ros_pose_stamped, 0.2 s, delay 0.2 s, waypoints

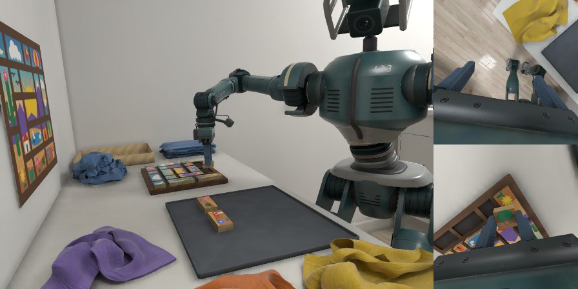R 260 -458 79, 0 0 -100, 79 62 0, 36. L 394 282 296, 0 0 -100, 0 -100 0, 110. Base. Camera 1042 314 338, -72 -67 -18, -67 74 -6
right_pose: {position: {x: 0.2602, y: -0.4585, z: 0.0795}, orientation: {x: 0.438, y: 0.899, z: -0.001, w: 0.000}}
right_gripper: {position: 0.0360}
left_pose: {position: {x: 0.3935, y: 0.2824, z: 0.2955}, orientation: {x: 1.000, y: 0.000, z: 0.000, w: 0.000}}
left_gripper: {position: 0.1100}
base: {forward: 0.0000, left: 0.0000, turn_left: 0.000}

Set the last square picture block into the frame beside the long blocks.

right_pose: {position: {x: 0.2294, y: -0.4786, z: 0.0709}, orientation: {x: 0.293, y: 0.956, z: -0.001, w: 0.001}}
right_gripper: {position: 0.0319}
left_pose: {position: {x: 0.3937, y: 0.2822, z: 0.2952}, orientation: {x: 1.000, y: 0.000, z: 0.000, w: 0.000}}
base: {forward: -0.0006, left: -0.0001, turn_left: 0.000}
